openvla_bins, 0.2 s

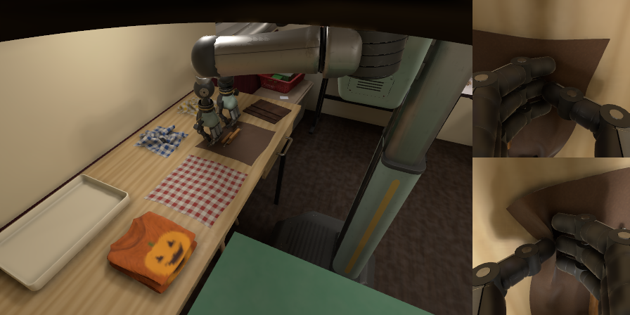R -38 -159 1207, 3 77 64, 89 27 -37, 0, tips 0 -5 139, 23 10 143, 0 12 144, -23 11 143. L -110 -71 1100, 3 77 63, -89 -27 36, 0, tips 0 1 136, 23 -6 142, 0 -11 144, -23 -6 142. Base. Camera 1446, 1 -77 -64

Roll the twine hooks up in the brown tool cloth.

129 129 127 128 128 128 0 128 128 129 128 127 128 128 125 128 128 126 128 129 128 128 128 128 128 19 128 143 138 128 122 132 128 122 132 128 122 132 128 128 128
